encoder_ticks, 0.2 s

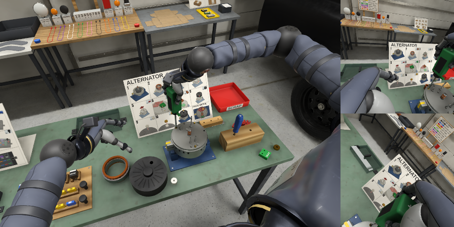R joints 93 24 -87 104 58 -84 79, 553 -16 321, 0 2 -100, 100 4 0, 35, tips 19 22 124, 21 72 125, 4 71 125, -13 68 121, -28 68 109. L joints 81 72 -88 105 120 -37 15, 523 209 302, -18 -68 -71, -97 26 0, 96, tips 15 12 123, 24 -102 126, 6 -106 125, -10 -40 66, -21 -39 60. Torso joints 838. Base. Camera 102 305 804, 58 -39 -71, -59 -80 -4
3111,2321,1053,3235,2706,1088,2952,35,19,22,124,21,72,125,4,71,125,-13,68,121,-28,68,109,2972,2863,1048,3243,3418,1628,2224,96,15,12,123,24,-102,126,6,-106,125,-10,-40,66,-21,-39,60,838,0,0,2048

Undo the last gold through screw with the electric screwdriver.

3108,2322,1052,3234,2708,1089,2950,20,20,62,107,20,48,118,4,59,121,-12,65,120,-28,68,109,2972,2863,1048,3242,3418,1628,2224,96,15,12,123,24,-106,125,6,-106,125,-10,-40,66,-21,-38,60,838,0,0,2048
